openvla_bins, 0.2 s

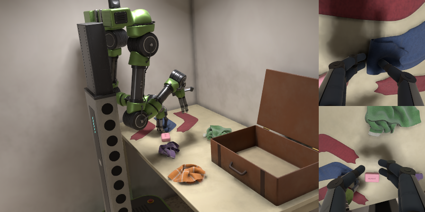R 147 19 1904, 24 89 38, 14 35 -92, 30, tips 0 -24 145, 12 23 146, -12 23 146. L 28 148 2082, 15 90 41, 46 -43 78, 28, tips 0 23 145, 12 -22 147, -12 -22 147. Base. Camera 815, -9 -95 -31

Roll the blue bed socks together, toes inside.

128 128 128 128 128 128 61 128 128 128 128 128 128 128 128 128 128 128 128 128 128 128 57 128 128 128 128 128 128 128 128 128 128 128 128
